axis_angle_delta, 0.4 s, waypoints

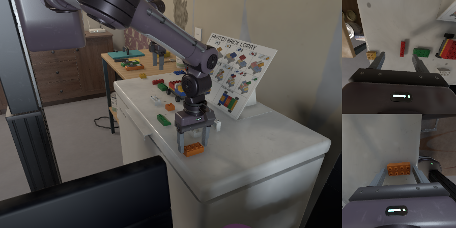R 360 -448 26, 0 0 -100, -100 1 0, 75. L 521 184 96, 0 0 -100, -2 -100 0, 76. Base. Camera 6 -997 475, 40 79 -46, 89 -45 0

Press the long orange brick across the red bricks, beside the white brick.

right position: 0.0 0.0 -0.8; rotation: -0.69 -0.62 -0.38 0.1; gripper: 5.1
left position: 0.0 0.0 0.0
base: 0.0 0.0 0.0
